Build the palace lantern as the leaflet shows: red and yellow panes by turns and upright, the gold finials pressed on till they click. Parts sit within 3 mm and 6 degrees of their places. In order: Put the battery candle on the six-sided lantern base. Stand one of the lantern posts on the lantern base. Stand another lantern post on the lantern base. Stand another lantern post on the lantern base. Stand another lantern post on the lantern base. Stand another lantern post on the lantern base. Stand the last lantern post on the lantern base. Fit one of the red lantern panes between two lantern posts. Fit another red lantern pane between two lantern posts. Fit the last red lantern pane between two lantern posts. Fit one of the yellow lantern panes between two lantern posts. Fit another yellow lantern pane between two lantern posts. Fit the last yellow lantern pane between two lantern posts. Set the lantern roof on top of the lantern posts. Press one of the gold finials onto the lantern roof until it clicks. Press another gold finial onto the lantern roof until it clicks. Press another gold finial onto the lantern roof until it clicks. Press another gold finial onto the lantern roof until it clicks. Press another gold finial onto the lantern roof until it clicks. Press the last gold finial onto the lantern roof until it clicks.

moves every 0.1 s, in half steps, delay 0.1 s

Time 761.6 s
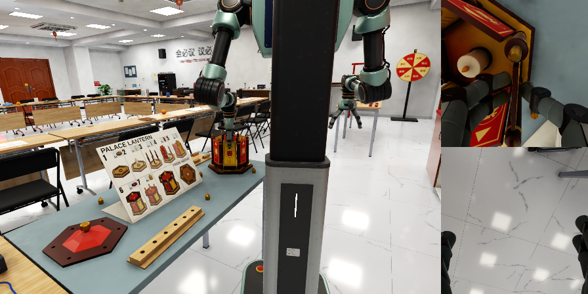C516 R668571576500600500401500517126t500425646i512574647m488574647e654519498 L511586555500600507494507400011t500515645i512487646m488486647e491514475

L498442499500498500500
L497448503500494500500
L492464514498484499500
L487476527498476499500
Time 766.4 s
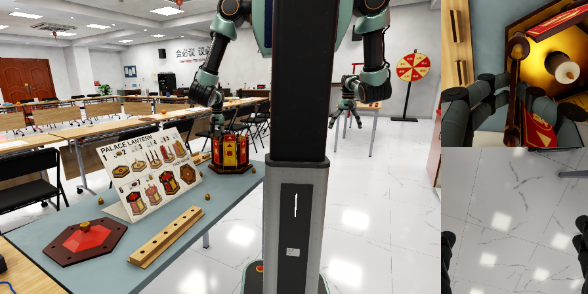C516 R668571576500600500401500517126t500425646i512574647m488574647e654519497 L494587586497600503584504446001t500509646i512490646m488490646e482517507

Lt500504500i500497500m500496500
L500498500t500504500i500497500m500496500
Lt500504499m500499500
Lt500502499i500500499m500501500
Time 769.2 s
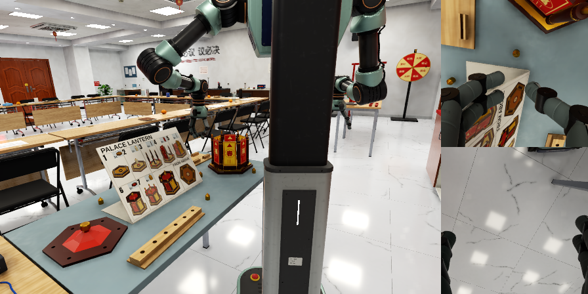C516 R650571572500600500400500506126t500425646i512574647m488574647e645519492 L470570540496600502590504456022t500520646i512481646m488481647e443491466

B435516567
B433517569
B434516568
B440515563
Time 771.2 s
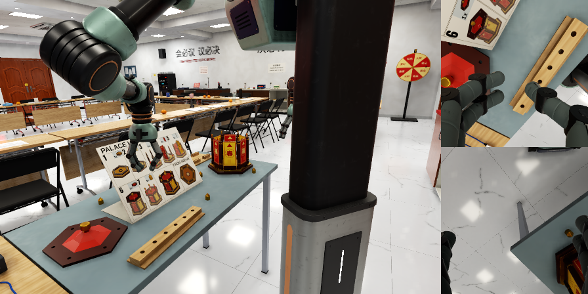C516 R590571540500600500406500466126t500425646i512574647m488574647e617519465 L438570438496600500600504495022t500520646i512481646m488481647e443492361

R501498496 L431550478498502499500t500513500i500486500m500487500
L416558474496502499500i500490500m500490500
L407564470
L405564467
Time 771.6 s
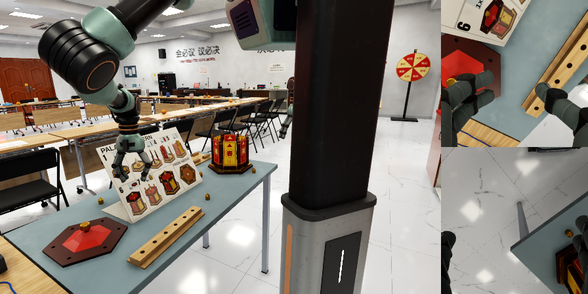C516 R590571539500600500406500466126t500425646i512574647m488574647e617519465 L425580435497600498600503494047t500533646i512469647m488469647e441492363

L407562464501500498500
L408558462503500499500
L408558460504498501500
L413554458503498503500
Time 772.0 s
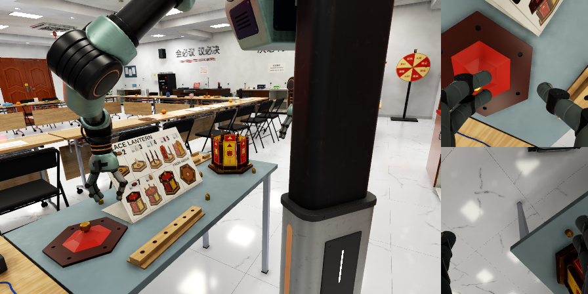C516 R590571540500600500406500466126t500425646i512574647m488574647e617519465 L406593428499600498600501494050t500534646i512467647m488467647e440495368

L432540465503498503500
L454526474
L478512485
L494502493
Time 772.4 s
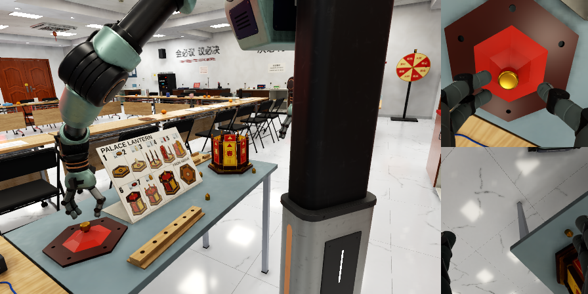C516 R590571539500600500406500466126t500425646i512574647m488574647e617519465 L392602421498600500600502495050t500534646i512467647m488467647e440499375

L501498498501500503500
hold
L503498499499500502500
hold
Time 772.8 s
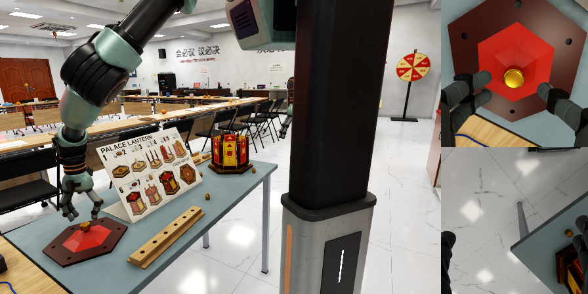C516 R590571539500600500406500466126t500425646i512574647m488574647e617519465 L390603420497600501600503495050t500534646i512467647m488467647e440499376

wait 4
L503496499
hold
hold
hold
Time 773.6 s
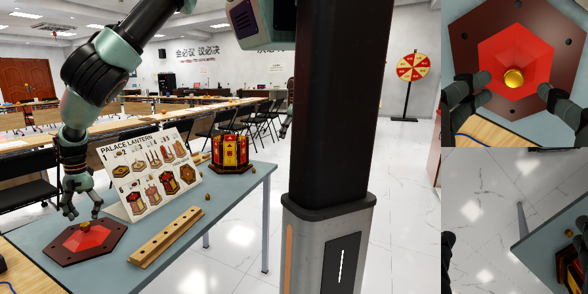C516 R590571539500600500406500466126t500425646i512574647m488574647e617519465 L390603420496600500600504495050t500534646i512467647m488467647e440499375

L501518498t500495500i500505500m500505500
L501538498
L503542499t500494500i500505500m500505500
L501530498t500498500i500501500m500501500
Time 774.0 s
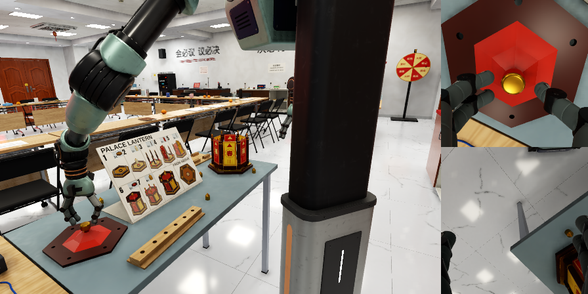C516 R590571539500600500406500466126t500425646i512574647m488574647e617519465 L390607420497600500600503495044t500531646i512470647m488470647e442501379

L501516496t500494498i500504499m500504499
L503504499t500497500i500501500m500502500
Lt500495498i500504499m500504499
Lt500502500i500501500m500501500
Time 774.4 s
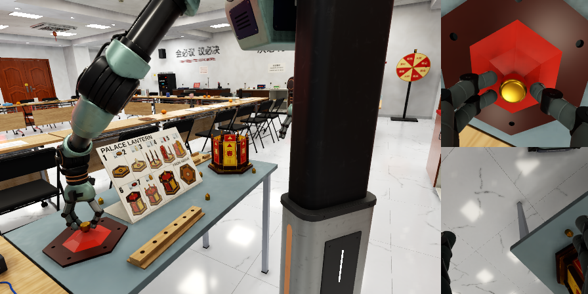C516 R590571539500600500406500466126t500425646i512574647m488574647e617519465 L390611420496600500600504495035t500525645i512473646m488474646e443504383

L503498499t500497500i500503500m500504500
L503500499i500509501m500509501
Lt500494501i500506501m500506501
L501500498t500491497i500507498m500507498
Lt500478490i500516493m500516493
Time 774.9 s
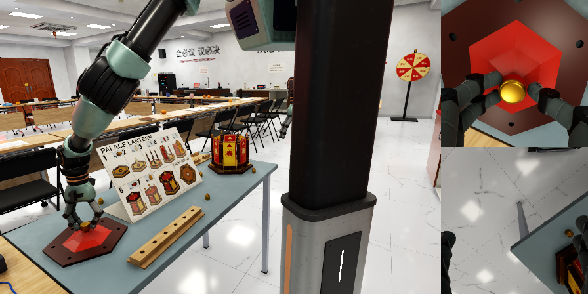C516 R590571539500600500406500466126t500425646i512574647m488574647e617519465 L390611420496600500600504495025t500522645i512480647m488480647e443504383

Lt500466480i500526487m500526487
Lt500465479i500528487m500528486
Lt500465479i500528487m500529486
L503494499
